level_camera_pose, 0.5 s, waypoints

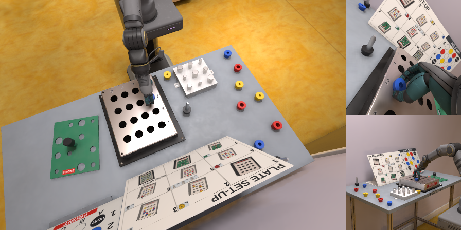R -96 592 314, 1 100 0, 12 0 -99, 28, tips 13 18 104, 18 59 105, 3 58 105. Base. Camera 660, -1 93 37, 100 1 0
R476648329501600500512500401028t500500500i500500500m500500500 B500500500

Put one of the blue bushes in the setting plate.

R476649329501600500512500401041t500493500i500508500m500508500
